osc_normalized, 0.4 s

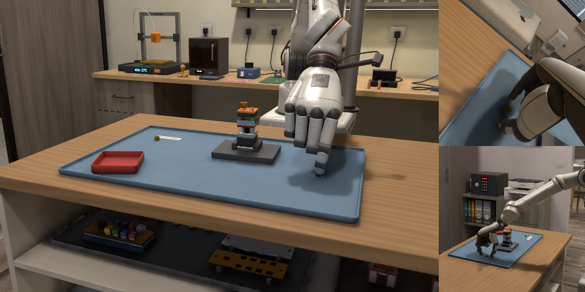R 695 207 27, 2 0 -100, 99 12 2, 27, tips 21 33 176, 21 101 178, 9 61 104, -14 58 91, -30 56 82. Base. Camera 1500 342 312, -87 -40 -30, -42 91 1

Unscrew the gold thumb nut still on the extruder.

[0.002, -0.003, 0.049, 0.000, 0.000, 0.000, 0.61, 0.000, 0.000, 0.000, 0.000, 0.000, 0.000, 0.000, 0.000, 0.000, 0.000, -0.003, 0.006, -0.003, -0.004, 0.008, 0.000, 0.000, 0.000]
